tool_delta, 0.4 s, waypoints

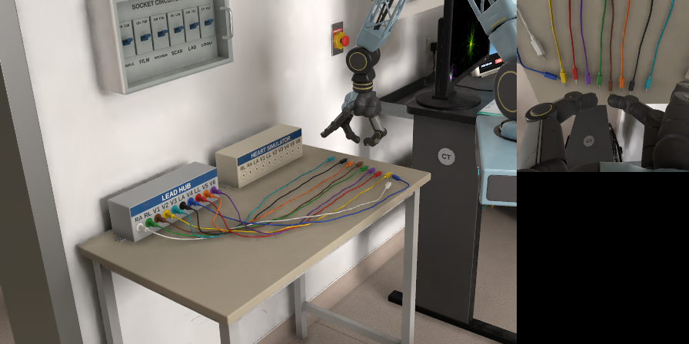R 281 705 1891, 0 100 9, -74 -6 67, 15, tips 0 -20 157, 30 122 159, 0 18 160, -30 125 157. Base. Camera 799, -2 38 92, 100 6 0

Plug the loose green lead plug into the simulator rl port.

R500502543500500500501t500500501i500504497m500500499r500500500 B500500500
